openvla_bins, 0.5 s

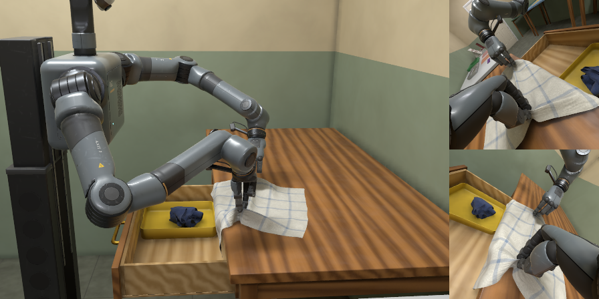R 46 163 1295, -1 95 30, 22 -29 93, 0, tips 16 37 123, 24 49 125, 6 48 123, -14 43 56. L 87 96 1522, 0 96 27, 11 -27 96, 0, tips 16 -36 123, 24 -49 124, 6 -46 124, -14 -43 56. Base. Camera 1376, 1 -96 -29

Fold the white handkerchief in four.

128 110 122 126 116 124 0 128 128 128 128 128 128 128 128 128 128 128 128 115 110 122 130 111 123 0 128 128 128 128 128 128 128 128 128 128 128 128 128 128 128
